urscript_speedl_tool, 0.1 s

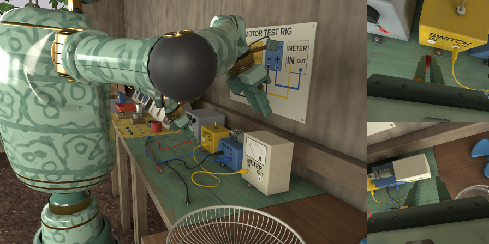R 196 151 694, 48 86 19, 35 1 -94, 34. L 38 359 1082, 53 83 19, 35 -1 -94, 10. Base. Camera 406, 0 26 97, 100 0 0

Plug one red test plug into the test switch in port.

speedl(in_tool([0.000, 0.000, 0.000, 0.00, 0.00, 0.00]), a=5) # right
rq_move(176) # right
speedl(in_tool([0.037, 0.000, 0.018, 0.00, 0.00, 0.00]), a=5) # left
rq_move(255) # left
set_base([0.000, 0.000, 0.00])
